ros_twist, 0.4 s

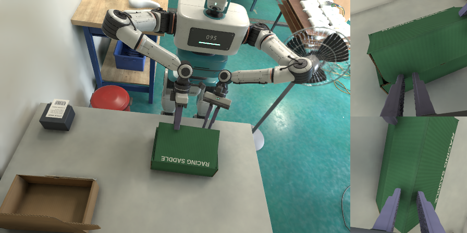R 476 -117 979, 43 0 -90, 90 1 43, 32. L 440 38 925, 67 -22 -71, -31 -95 0, 16. Base. Camera 1002 -206 1781, -58 8 -81, -3 99 12

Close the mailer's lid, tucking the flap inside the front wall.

right_twist: {linear: {x: -0.001, y: 0.000, z: -0.001}, angular: {x: 0.00, y: 0.01, z: 0.00}}
right_gripper: {position: 0.032}
left_twist: {linear: {x: 0.000, y: 0.000, z: 0.000}, angular: {x: 0.00, y: 0.00, z: 0.00}}
left_gripper: {position: 0.016}
cmd_vel: {linear: {x: 0.000, y: 0.000}, angular: {z: 0.000}}
